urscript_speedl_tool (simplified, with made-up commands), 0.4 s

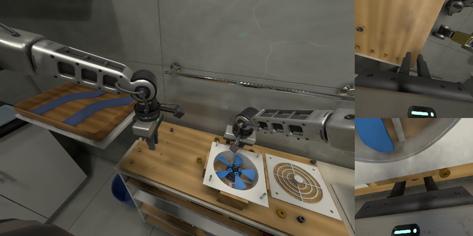R 256 489 398, 9 97 24, -94 0 35, 42. L -79 352 296, 0 100 0, -24 0 -97, 17. Base. Camera 1322, 0 63 77, 100 0 0

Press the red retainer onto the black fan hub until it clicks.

right: speedl(in_tool([0.000, 0.000, 0.001, 0.00, 0.00, 0.00]), a=5)
right: rq_move(214)
left: speedl(in_tool([0.000, 0.000, 0.000, 0.00, 0.00, 0.00]), a=5)
left: rq_move(215)
set_base([0.000, 0.000, 0.000])
